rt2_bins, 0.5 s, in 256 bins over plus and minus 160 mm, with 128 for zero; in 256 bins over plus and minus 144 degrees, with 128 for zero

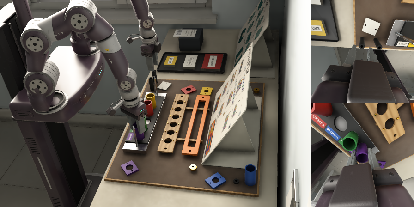R 343 -113 90, 2 2 -100, 87 -50 1, 35. L 303 292 110, -1 0 -100, -12 -99 0, 36. Base. Camera 804 -1191 1071, -26 75 -60, 96 24 -12

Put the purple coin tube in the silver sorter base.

0 128 130 125 128 128 128 174 128 128 128 128 128 128 157 128 128 128
